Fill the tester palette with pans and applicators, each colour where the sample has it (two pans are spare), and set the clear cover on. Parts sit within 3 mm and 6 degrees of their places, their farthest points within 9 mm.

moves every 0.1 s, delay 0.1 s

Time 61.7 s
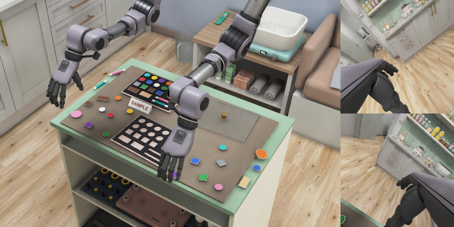C541 R410754566500600500446500416096t515488623i526605624m505606625r484606622l460602603e477710645 L503761488500600500554500584096t515512623i526395624m505394625r484394622l460398603e557703577

hold
Lm500502500
Lm500519499r501511501l500502501
Lm500544485r504542494l505524507
Li500501500m500554462r505563467l511553495
Lm500540457r503549448l512559467
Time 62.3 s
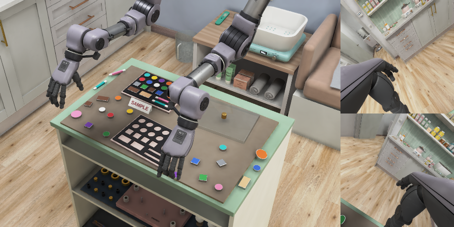C541 R410754566500600500446500416096t515488623i526605624m505606625r484606622l460602603e477710645 L503761488500600500554500584079t515512623i526395625m505440608r488439612l467427609e557703577

Lm500516470r501520458l507536454
Li500499500m500504488r500503480l501509467
Lm500501494r500501493l499499486
Lm500500496r500500495l500499494
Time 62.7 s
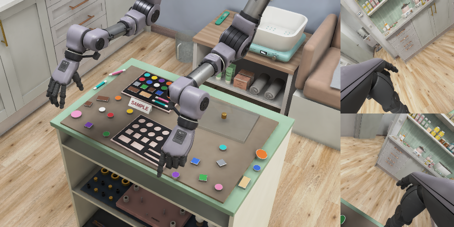C541 R410754566500600500446500416096t515488623i526605624m505606625r484606622l460602603e477710645 L503761488500600500554500584072t515512623i526395624m505457578r489461569l473462563e557703577

Lm500500497 B499500495
B496499482
B491499465
B487498449
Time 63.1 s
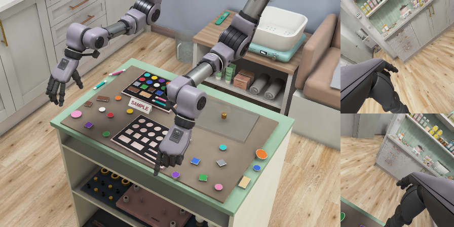C541 R407754574500600500442500419096t515488623i526605624m505606625r484606622l460602603e478710651 L496760492500600500558500581072t515512623i526395625m505457575r489460566l473462560e555703578

B484498437
B483498431
B483498430
B484498436
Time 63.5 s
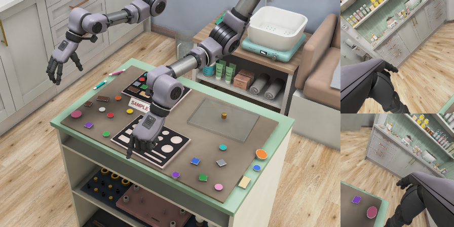C541 R401754613500600500426500433096t515488623i526605624m505606625r484606622l460602603e485710670 L471761514500600500574500567072t515512623i526395625m505457575r489460566l473462560e547703585

B487499448
B491499463
B495499480
B497499488
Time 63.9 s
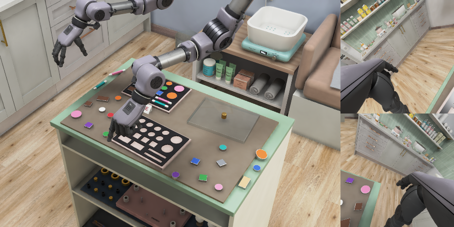C541 R401754630500600500420500440096t515488623i526605624m505606625r484606622l460602603e492710682 L462761525500600500580500560072t515512623i526395625m505457575r489460566l473462560e543703590

B496498482
B492496464
B489494448
B486493436
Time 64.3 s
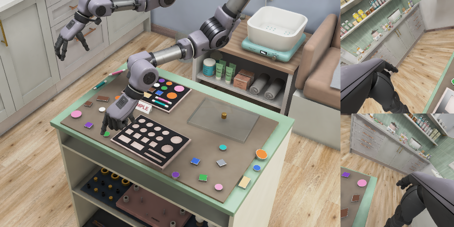C541 R402754651500600500414500449096t515488623i526605624m505606625r484606622l460602603e497710690 L450761540500600500586500551072t515512623i526395625m505457575r489460566l473462560e539703594

B484492431
B484492431
B486493437
B488494446
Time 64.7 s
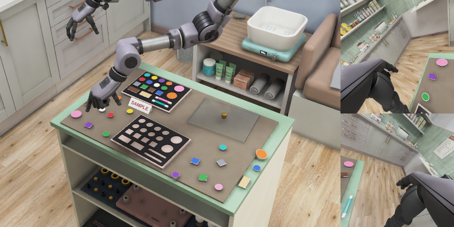C541 R409754687500600500406500466096t515488623i526605624m505606625r484606622l460602603e510710708 L436761569500600500594500534072t515512623i526395625m505457575r489460566l473462560e533703605

B492496462
B496498481
hold
hold
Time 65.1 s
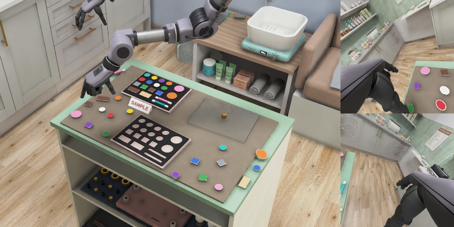C541 R412754696500600500404500471096t515488623i526605624m505606625r484606622l460602603e515710713 L433761577500600500596500529072t515512623i526395625m505457575r489460566l473462560e531703609

hold
hold
L505500499500502500500t500499500i500501500
L512500497500504500500t500496501i500504501
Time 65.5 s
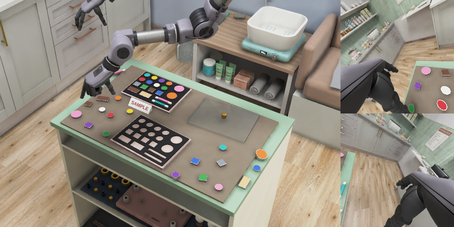C541 R412754696500600500404500471096t515488623i526605624m505606625r484606622l460602603e515710713 L433760576500600500596500528071t515512623i526395625m505457575r489460566l473462560e532703609

L524500495500508500500t500493501i499507501
L535500492500512500500t500491501i499509501
L546501489500515500500t500490500i499510500
L552501487500517500500t500490500i499510500
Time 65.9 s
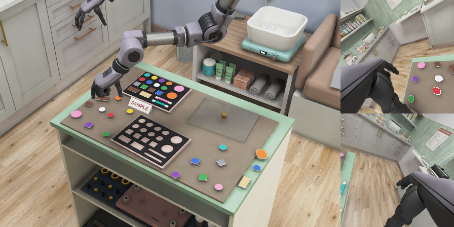C541 R412754696500600500404500471096t515488623i526605624m505606625r484606622l460602603e515710713 L446760573500600500599500513055t515501624i525406626m505457575r489460566l473462560e544709607

L557501487500519499500t500490500i499510500
L558500487501520499500t500489500i499510500
L558500487501520500500t500489500i499510500
L558500487501520500500t500496500i500503500
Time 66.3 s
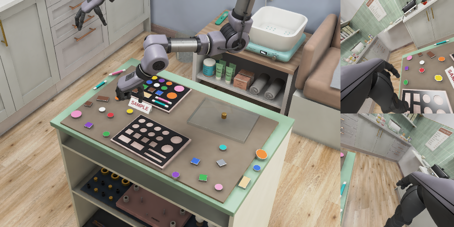C541 R412754696500600500404500471096t515488623i526605624m505606625r484606622l460602603e515710713 L472760568499600499599501483033t515487624i523421626m505457575r489460566l473462560e565714598

L558501487500520499500t501482498i499517497m500500497r500500498l500500498
L557500486501520499500t500501500i500502500m500500499r500499500l500500499
L557501486501519499500t500501500i500501500r500500501
L558501486501519500500t499503501m500500501r500500501l500500501
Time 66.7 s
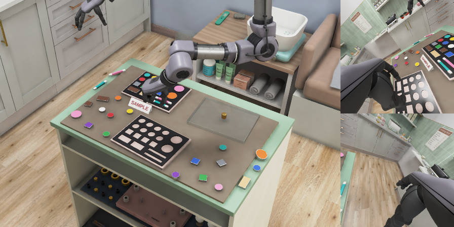C541 R412754696500600500404500471096t515488623i526605624m505606625r484606622l460602603e515710713 L493760563500600499591500460027t515483624i523426625m505457573r489460566l473462559e589710581

L558502486501519500500m500500501
L557503486501519499500
L556505486500519499500
L556507486500519500500
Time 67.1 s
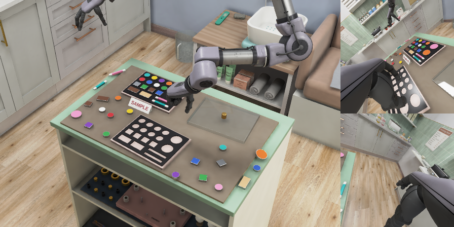C541 R412754696500600500404500471096t515488623i526605624m505606625r484606622l460602603e515710713 L516761558500600499577500436026t515482625i523425625m505457574r489460566l473462560e609694560

L557511486501519500500
L555515486501519500500
L552521488501518499500
L548527489500516499500
